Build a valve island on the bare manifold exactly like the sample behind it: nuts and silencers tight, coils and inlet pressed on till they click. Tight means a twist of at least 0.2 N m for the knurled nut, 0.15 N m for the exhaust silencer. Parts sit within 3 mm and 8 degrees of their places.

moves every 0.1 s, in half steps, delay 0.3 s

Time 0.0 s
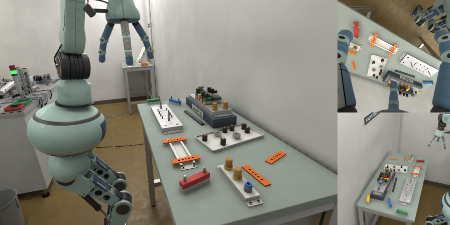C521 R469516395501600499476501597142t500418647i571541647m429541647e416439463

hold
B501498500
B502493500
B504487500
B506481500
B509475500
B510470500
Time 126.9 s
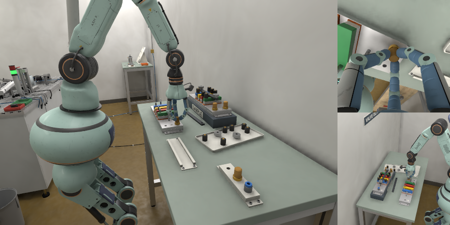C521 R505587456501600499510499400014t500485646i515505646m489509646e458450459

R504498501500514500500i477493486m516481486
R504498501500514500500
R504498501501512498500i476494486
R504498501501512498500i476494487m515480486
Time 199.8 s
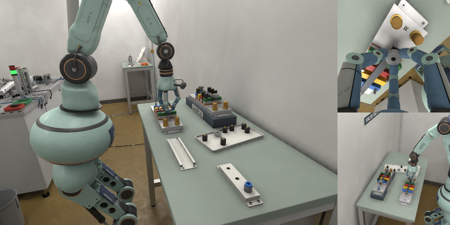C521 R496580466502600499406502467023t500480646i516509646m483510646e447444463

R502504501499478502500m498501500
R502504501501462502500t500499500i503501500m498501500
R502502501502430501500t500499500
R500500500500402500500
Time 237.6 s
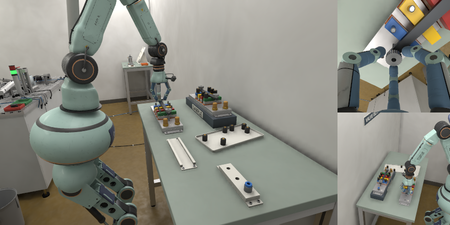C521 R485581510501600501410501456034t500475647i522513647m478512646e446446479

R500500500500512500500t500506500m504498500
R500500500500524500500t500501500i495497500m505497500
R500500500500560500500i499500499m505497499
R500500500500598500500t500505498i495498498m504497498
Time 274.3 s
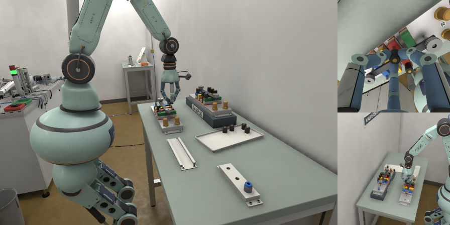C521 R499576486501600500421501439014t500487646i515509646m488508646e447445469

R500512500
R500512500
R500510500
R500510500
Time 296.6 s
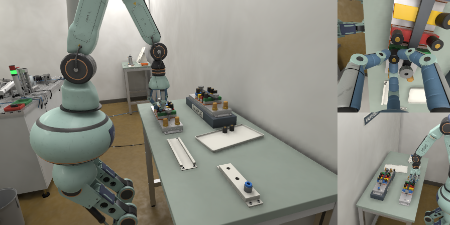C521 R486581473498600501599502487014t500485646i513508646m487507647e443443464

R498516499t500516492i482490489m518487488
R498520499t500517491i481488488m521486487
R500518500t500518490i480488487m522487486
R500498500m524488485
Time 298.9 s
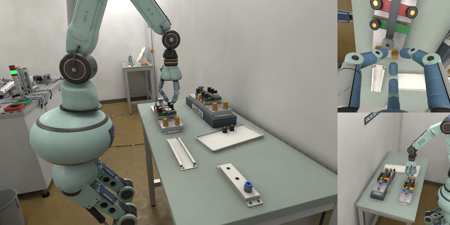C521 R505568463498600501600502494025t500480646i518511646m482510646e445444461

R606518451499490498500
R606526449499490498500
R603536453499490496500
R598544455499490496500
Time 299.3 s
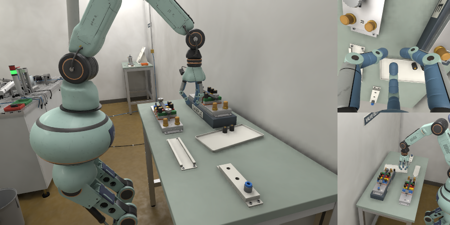C521 R529570452499600500600501502025t500479646i518511647m482510646e462453457

R581554463499490498500
R562560472499492498500
R535552485499494496500
R516540494499496496500
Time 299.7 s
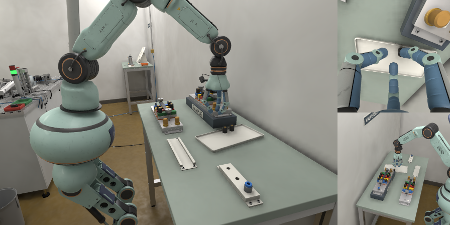C521 R549579442499600500600501510025t500479646i518511647m482510646e478468452

R504522499
hold
hold
hold
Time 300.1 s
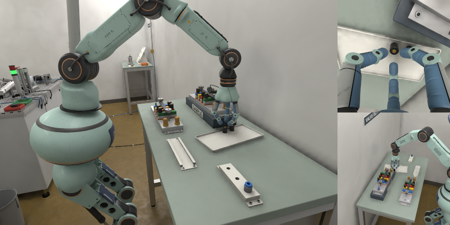C521 R554588440501600499599499513025t500479646i518511647m482510646e483475451

R500502500t500497500i503501500m497502500
R499506502
R499510502502500501500
R499510502
R500510500t500499500
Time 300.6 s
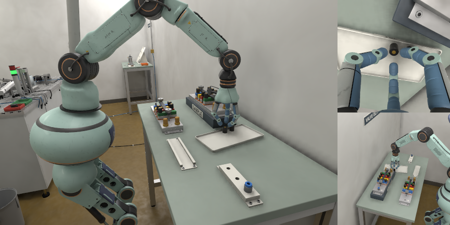C521 R554589440501600499599499513029t500477646i520511647m480511646e483475451

R500512500
R500512500
R500512500
R500512500
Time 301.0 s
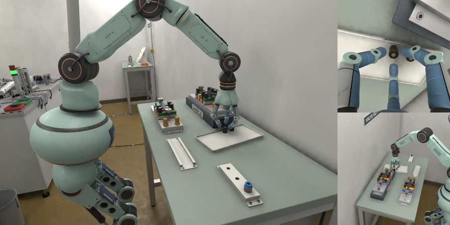C521 R554591440501600500599499513032t500476646i521512647m479512647e484477451

R500512500
R500508500
hold
hold
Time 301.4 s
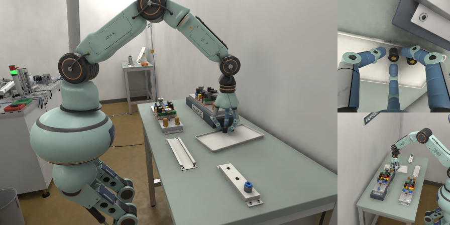C521 R554594440501600500599499513032t500476646i521512647m479512647e485478450

Rt500504500i496497500m504498500
hold
Rt500504500i496498500m504498500
Rt500504500i495498500m504498500
Rt500504500i495498500m504498500
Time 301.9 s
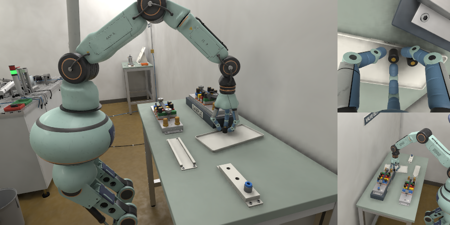C521 R554594440501600500599499513027t500479646i518510647m481511647e485478450

Rt500504500i495497500m504497500
Rt500504500i495497500m504497500
Rt500502499i496497498m504498498
Rt500509495i487493492m513493492
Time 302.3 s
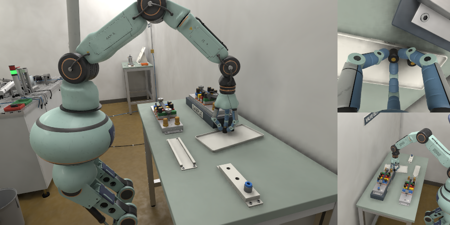C521 R554594440501600500599499513017t500483647i514508647m485509647e485478450

Rt500515492i480488486m521489487
Rt500518490i478488484m522488485
Rt500517491i479488485m521488486
Ri479489486
hold
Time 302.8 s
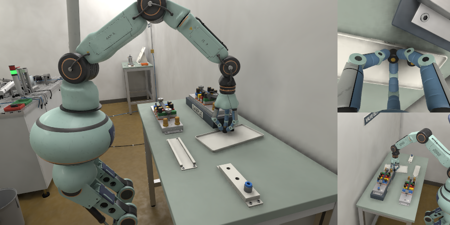C521 R554594440501600500599499513014t500484646i512507646m487507646e485478450

hold
R500492500
R498480501
R492456506500496500500
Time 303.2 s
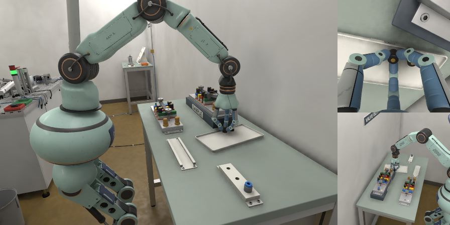C521 R554594440501600500599499513013t500485646i512507646m487507646e485478450

R479436517500490500500
R455428535500486500500
R433430554500484500500
R419440564499484502500
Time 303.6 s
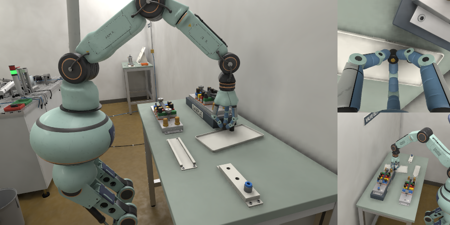C521 R553588441501600500599499515013t500485646i512507646m487507646e481472452

R411452570499482502500
R406464573499482502500
R404470574501482502500
R403478576501482502500
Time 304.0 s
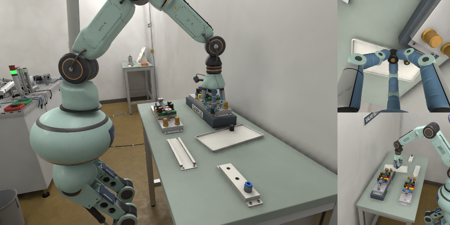C521 R538573453502600500596498526013t500485646i512507646m487507646e466456458

R401484576501482502500
R401488578501484502500
R403494578501484502500
R401500578501482502500
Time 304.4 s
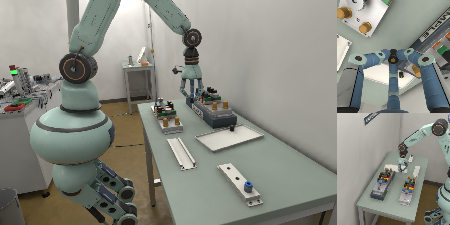C521 R517568469502600500592498539013t500485646i512507646m487507646e450446464

R401506576501482502500
R406516573501482502500
R417526566501484502500
R441534548502488501500
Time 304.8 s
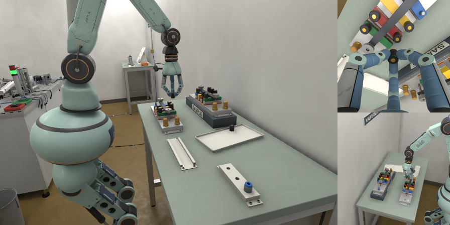C521 R496567486501600500586499551013t500485646i512507646m487507646e437441466

R462538531502492501500
R482526513501496502500
R495514505
hold
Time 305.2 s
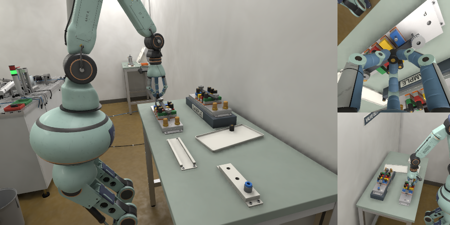C521 R480573498502600500580499560013t500485646i512507646m487507646e436441470

hold
hold
R499500502i480488487
R501502502
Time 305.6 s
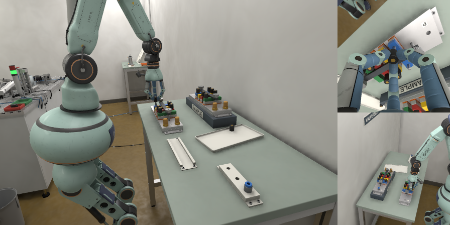C521 R479575499500600501580499560013t500485646i512507646m487507646e437441471

R501506502499498502500
R499508502
R500510500500500500500
R500512500
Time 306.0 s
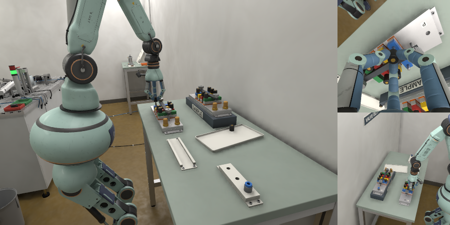C521 R479576500500600501579500561013t500485646i512506646m487507646e438442471

R500512500
R500510500
R500510500
R500512500
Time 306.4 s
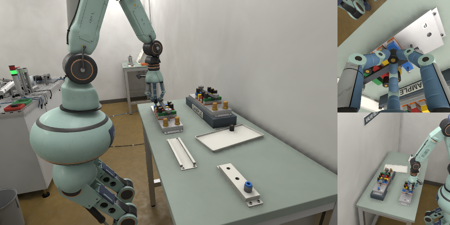C521 R479579500500600501579500561013t500485646i512506646m487507646e440443473

R500512500
R500510500
R500510500
R500514500
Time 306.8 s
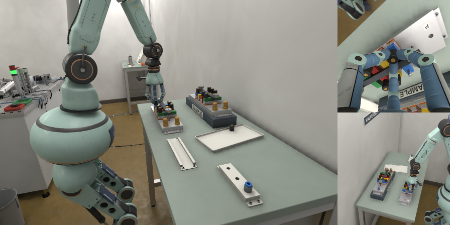C521 R479581500500600501579500561013t500485646i512506646m487507646e442444474

R500516500
R498518499
R502500501i479488486
R500498500
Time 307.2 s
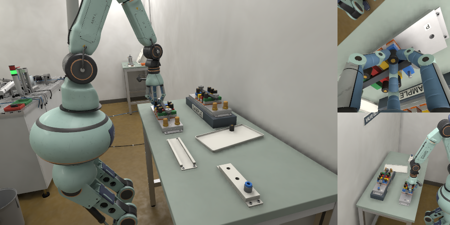C521 R479582500500600501579500561013t500485645i512506646m487507645e443444474

hold
hold
hold
hold
Rt500516492i480489487m520489488
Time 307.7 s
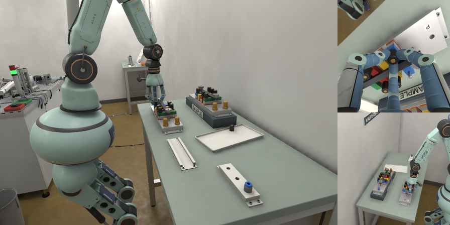C521 R479582500500600501579500561013t500484646i512506646m487507645e443444474

Rt500508497i490494495m510495495
R500498500t500499500i500500501m500500501
Rt500498500i502501500m498501500
R500496500t500497499i503502499m497501499
R500480500i502501499m498501499
R501464498
R513450491500506500500i502501500
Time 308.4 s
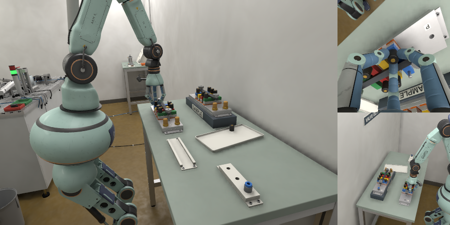C521 R479581500500600501579500561019t500482646i514508646m485508646e442444474

R528442481500514500500t500499501i503502501m499501501
R556444464500518500500m499502501
R582452446500522500500t500499501
R595464438498524499500
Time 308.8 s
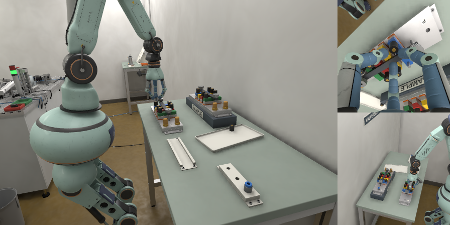C521 R482571498500600501582499557022t500480646i516509646m483509645e435440469

R600478435498524499500m499501500
R600488433498524499500
R603496432498524499500
R602504434498522499500
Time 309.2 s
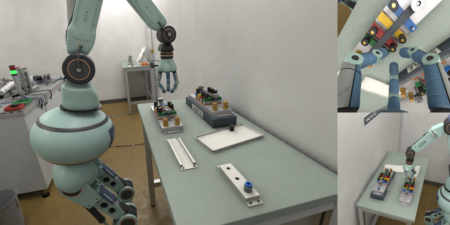C521 R501563485500600501591499542025t500479646i518510647m483510646e439441466

R603510432498524499500
R603516432499524498500
R600522433499524498500
R600530433499524498500
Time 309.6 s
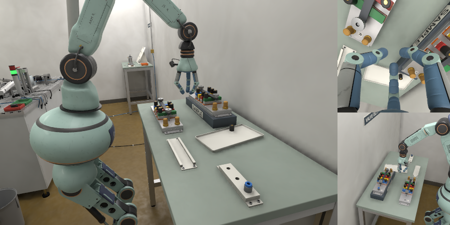C521 R524563470499600501597500525025t500479646i518510647m482511646e454448463

R600538435499524498500
R597550438499524498500
R587560444499522498500
R571570454499522498500
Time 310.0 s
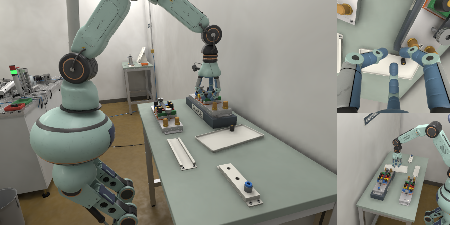C521 R545568455500600501600500507025t500479646i518510647m482511646e471461458

R551572469499518498500
R528564483499514498500
R512548493499510498500
R504526499
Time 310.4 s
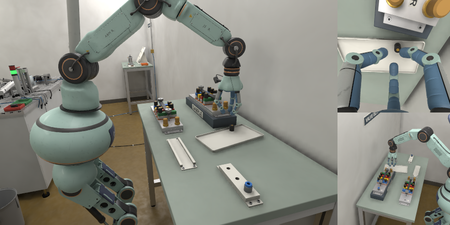C521 R561582445500600500600500492025t500479646i518510647m482511646e485477453

hold
hold
hold
R499502502t500497500i503502500m497501500
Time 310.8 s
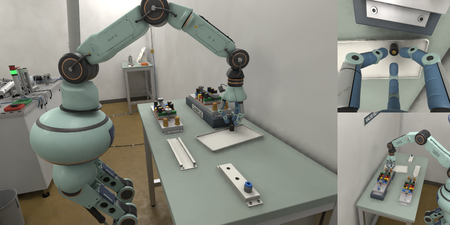C521 R562588444501600500599499487025t500479646i518510647m482511646e487481452

R502506501
R502510501t500497500
R500512500
R500510500
R500510500
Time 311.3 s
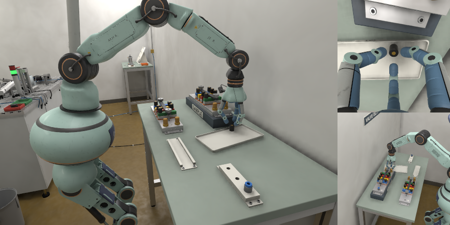C521 R563590444501600500599499487031t500477647i520512647m479512646e488482452

R500512500
R500512500
R500512500
R500512500
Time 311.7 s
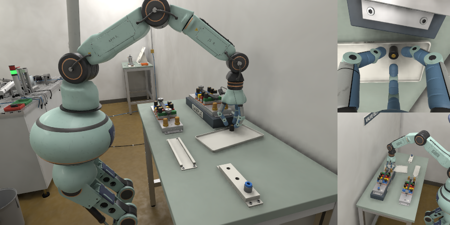C521 R563592444501600500599499487032t500476647i521512647m479512646e488483452

R500508500
hold
hold
Rt500505500i495497500m504498500
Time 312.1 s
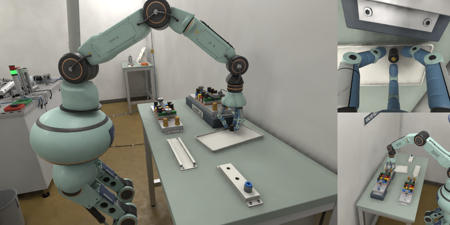C521 R563594444501600500599499487032t500476647i521512647m479512646e489485452

hold
Rt500505500
Rt500505500i495497500m504498500
Rt500505500i495497500m504498500
Rt500505500i495497500m504498500
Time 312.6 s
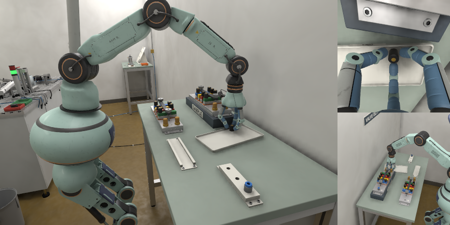C521 R563594444501600500599499487023t500481647i517509647m482510646e489485452

Rt500501500i499499499m504498500
Rt500504498i493496497m505497498
R500502500t500511494i485491491m513492492
Rt500517491i479488486m519489487
Rt500513494i483490490m515492491
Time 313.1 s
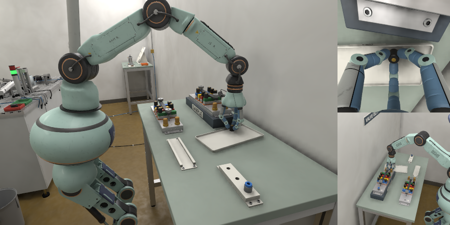C521 R563594444501600500599499487017t500484647i514508647m485509647e489485452

Rt500512494
Ri484491491
hold
hold
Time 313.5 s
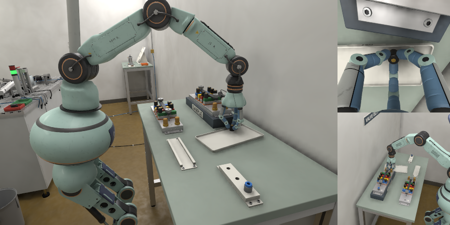C521 R563595444501600500599499487014t500485646i512507646m486508646e489485452

R500490500
R499478502
R495454505500492500500
R488432511500482500500
